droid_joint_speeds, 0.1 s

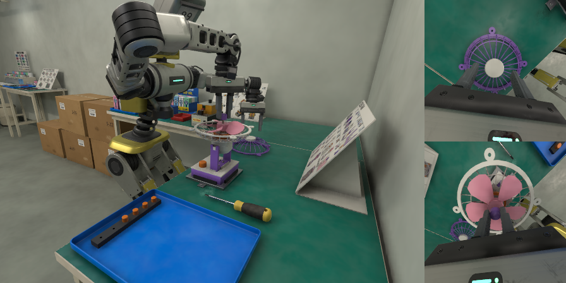R joints 120 40 -100 117 115 -88 121, 353 -123 226, 0 1 -100, -73 -69 0, 22. L joints 74 65 -74 122 -92 80 -13, 385 208 102, 9 -24 -97, -93 -37 0, 70. Torso joints 323. Base. Camera 575 -789 375, -34 88 -33, 93 37 3

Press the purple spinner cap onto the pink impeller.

[-0.04, -0.01, -0.02, 0.03, -0.05, 0.04, 0.03, 1.00, 0.00, 0.01, 0.00, 0.00, 0.00, 0.00, 0.00, 0.36, 0.000, 0.000, 0.000, 0.00]
